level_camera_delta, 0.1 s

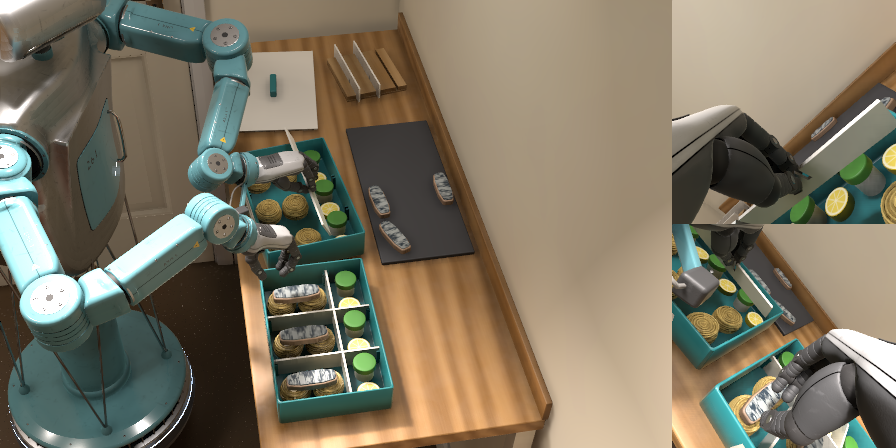R -113 1269 1129, 0 100 0, 88 0 47, 21, tips 15 29 124, 21 65 125, 4 65 125. L -52 1281 1362, 45 85 28, -79 53 -32, 0, tips 15 -41 124, 21 -51 126, 5 -54 125. Base. Camera 1386, 0 71 70, 100 0 0

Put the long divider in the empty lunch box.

R500500500500500500501t500499500i500500500m500500500 L500506496500500500501t511450463i496534478m500517490 B500500500
